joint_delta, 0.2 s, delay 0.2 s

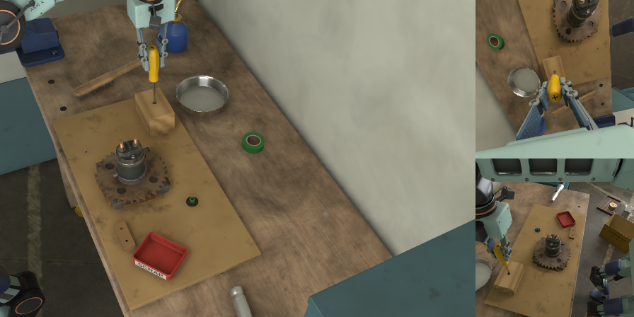R joints -32 42 -20 54 13 87 105, 596 230 229, 0 0 -100, -100 -1 0, 26. Torso joints 356. Camera 225 -786 1125, 35 55 -76, 89 -46 8

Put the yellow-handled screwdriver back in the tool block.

R493505504573502424493474
